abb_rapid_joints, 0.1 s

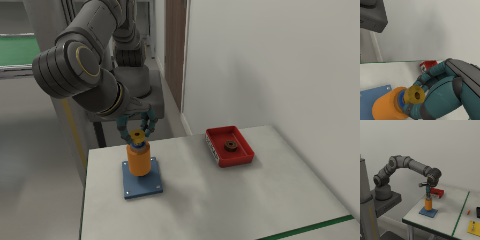R joints 91 40 -7 59 30 108 -134, 88 -427 145, 1 0 -100, 77 64 0, 27, tips 13 19 104, 18 58 105, 4 59 105. Torso joints 451. Camera 116 -794 467, 14 78 -61, 99 -14 4
MoveAbsJ [91.4,40.1,-6.8,58.7,30.4,108.3,-134.4], vmax, fine, tool0;
g_MoveTo 26.9;
Set_thumb [13.0,19.0,104.5];
Set_index [18.3,58.1,105.3];
Set_middle [3.8,58.8,104.9];
Set_torso [450.5];

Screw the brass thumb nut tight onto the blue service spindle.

MoveAbsJ [91.4,40.0,-6.8,59.1,30.3,108.0,-134.6], vmax, fine, tool0;
g_MoveTo 11.8;
Set_thumb [14.5,35.0,100.4];
Set_index [17.5,48.2,102.9];
Set_middle [3.2,54.3,104.1];
